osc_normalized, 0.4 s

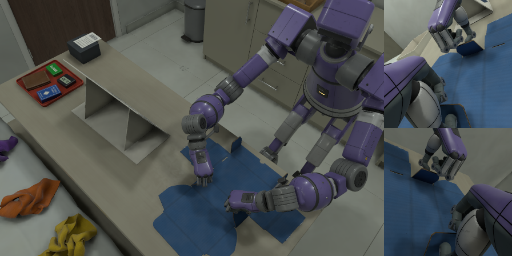R 632 -66 47, 8 15 -99, 49 85 17, 6, tips 16 19 107, 20 35 72, 6 44 75, -10 40 66. L 630 71 46, 8 -15 -99, -50 85 -17, 5, tips 16 -19 107, 20 -35 72, 6 -43 75, -10 -40 66. Base. Camera 1121 340 1121, -45 -45 -77, -73 69 3

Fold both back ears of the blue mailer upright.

[0.028, 0.150, -0.116, 0.132, -0.092, -0.291, 0.89, 0.000, 0.000, 0.000, 0.000, 0.000, 0.000, 0.000, 0.000, 0.000, 0.000, 0.000, 0.000, 0.026, -0.154, -0.108, -0.127, -0.090, 0.300, 0.90, 0.000, 0.000, 0.000, 0.000, 0.000, 0.000, 0.000, 0.000, 0.000, 0.000, 0.000, 0.000, 0.000, 0.000, 0.000]
